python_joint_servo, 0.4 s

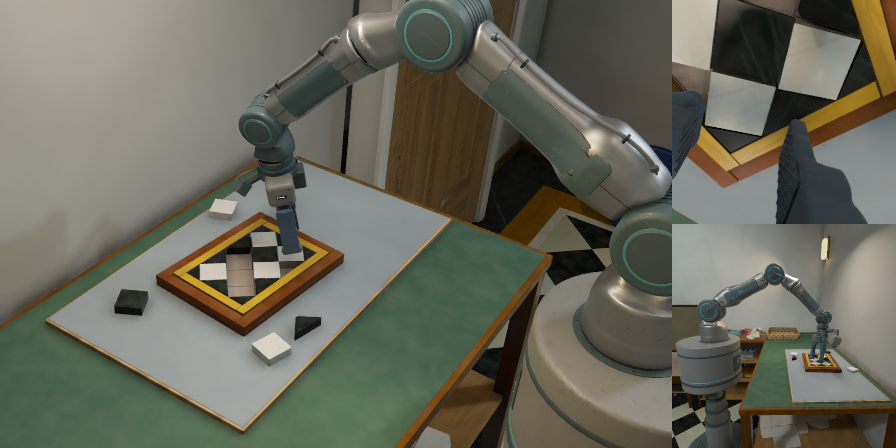R joints -1 55 79 -17 50 153, 667 -40 75, -7 -22 -97, 65 -75 13, 54. Torso joints 231. Base. Camera -73 1024 972, 43 -71 -56, -83 -55 6
arm.servo_j([-0.024, 0.968, 1.387, -0.292, 0.878, 2.668])
arm.gripper.move(0.054)
torso.move(0.231)
base.move(0.000, 0.000, 0.000)

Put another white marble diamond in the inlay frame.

arm.servo_j([0.035, 1.081, 1.094, -0.202, 0.915, 2.647])
